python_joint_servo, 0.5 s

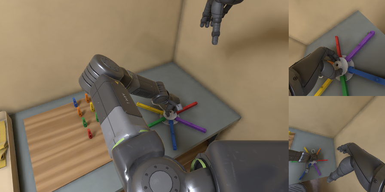R joints 126 9 -82 83 -92 98 -106, 433 45 506, 0 0 -100, 100 0 0, 96, tips 15 -12 123, 21 106 124, 4 106 125, -13 107 122, -28 104 102. L joints 94 27 -132 88 72 -15 33, 515 88 39, 0 -1 -100, -70 72 0, 25, tips 17 -26 124, 24 -65 125, 6 -66 124, -10 -43 55, -22 -42 51. Torso joints 385. Base. Camera -97 260 741, 72 -4 -69, -2 -100 4
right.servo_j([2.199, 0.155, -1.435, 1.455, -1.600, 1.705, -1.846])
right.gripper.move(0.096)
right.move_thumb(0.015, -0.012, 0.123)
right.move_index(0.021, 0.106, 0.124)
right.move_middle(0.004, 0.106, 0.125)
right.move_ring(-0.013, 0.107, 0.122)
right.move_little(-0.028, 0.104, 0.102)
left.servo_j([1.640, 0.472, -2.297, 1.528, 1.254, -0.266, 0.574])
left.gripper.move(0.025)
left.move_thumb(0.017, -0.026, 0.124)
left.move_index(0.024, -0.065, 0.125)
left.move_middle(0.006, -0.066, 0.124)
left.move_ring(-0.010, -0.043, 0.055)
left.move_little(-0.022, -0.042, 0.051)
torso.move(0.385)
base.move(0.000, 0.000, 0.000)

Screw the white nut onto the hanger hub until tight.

right.servo_j([2.195, 0.156, -1.438, 1.457, -1.603, 1.701, -1.845])
left.servo_j([1.495, 0.525, -2.097, 1.402, 1.896, -0.381, -0.426])
left.gripper.move(0.010)
left.move_thumb(0.016, -0.036, 0.122)
left.move_index(0.023, -0.062, 0.124)
left.move_middle(0.006, -0.064, 0.123)
left.move_ring(-0.011, -0.044, 0.055)
left.move_little(-0.022, -0.042, 0.050)
torso.move(0.387)
